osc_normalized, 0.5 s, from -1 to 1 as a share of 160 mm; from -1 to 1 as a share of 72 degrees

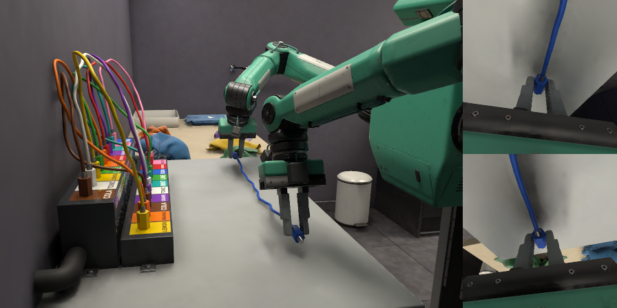R 506 -328 40, -2 -39 -92, 100 -5 0, 20. L 501 252 40, 0 38 -92, -100 -1 0, 19. Base. Camera 726 880 335, -16 -96 -23, -99 17 0

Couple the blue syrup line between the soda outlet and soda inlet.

[0.140, -0.077, 0.262, 0.397, -0.049, -0.140, 0.99, 0.150, -0.132, 0.243, -0.396, -0.048, 0.148, 1.00, 0.000, 0.000, 0.000]
